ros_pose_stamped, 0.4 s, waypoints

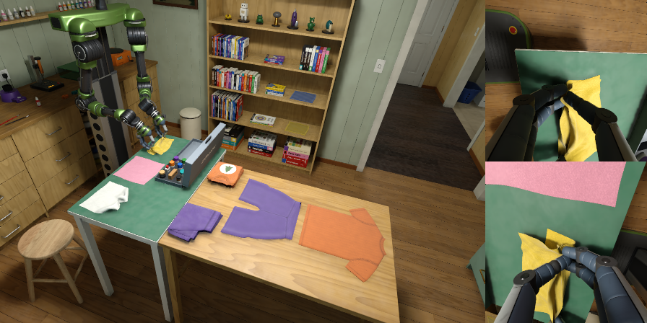R 398 -222 831, 20 0 -98, -95 -25 -19, 0, tips 0 0 140, 12 3 144, -12 2 144. L 397 -56 832, 20 0 -98, 98 -6 20, 0, tips 0 4 145, 12 -7 145, -12 -7 147. Base. Camera 1446 -1533 1895, -24 78 -58, 94 33 6
right_pose: {position: {x: 0.3976, y: -0.2220, z: 0.8312}, orientation: {x: -0.785, y: 0.611, z: -0.081, w: 0.061}}
right_gripper: {position: 0.0000}
right_thumb: {thumb_x: 0.0000, thumb_y: -0.0001, thumb_z: 0.1401}
right_index: {index_x: 0.0115, index_y: 0.0031, index_z: 0.1436}
right_middle: {middle_x: -0.0115, middle_y: 0.0018, middle_z: 0.1438}
left_pose: {position: {x: 0.3971, y: -0.0560, z: 0.8319}, orientation: {x: 0.726, y: 0.681, z: 0.074, w: 0.067}}
left_gripper: {position: 0.0000}
left_thumb: {thumb_x: 0.0000, thumb_y: 0.0041, thumb_z: 0.1450}
left_index: {index_x: 0.0115, index_y: -0.0070, index_z: 0.1450}
left_middle: {middle_x: -0.0115, middle_y: -0.0072, middle_z: 0.1472}
base: {forward: 0.0000, left: 0.0000, turn_left: 0.000}

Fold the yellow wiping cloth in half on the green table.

right_pose: {position: {x: 0.3833, y: -0.2221, z: 0.8252}, orientation: {x: -0.785, y: 0.611, z: -0.080, w: 0.061}}
right_thumb: {thumb_x: 0.0000, thumb_y: 0.0125, thumb_z: 0.1329}
right_index: {index_x: 0.0115, index_y: -0.0096, index_z: 0.1367}
right_middle: {middle_x: -0.0115, middle_y: -0.0115, middle_z: 0.1368}
left_pose: {position: {x: 0.3831, y: -0.0567, z: 0.8257}, orientation: {x: 0.726, y: 0.681, z: 0.074, w: 0.067}}
left_thumb: {thumb_x: 0.0000, thumb_y: -0.0206, thumb_z: 0.1296}
left_index: {index_x: 0.0115, index_y: 0.0094, index_z: 0.1371}
left_middle: {middle_x: -0.0115, middle_y: 0.0163, middle_z: 0.1355}
base: {forward: 0.0000, left: -0.0001, turn_left: 0.000}
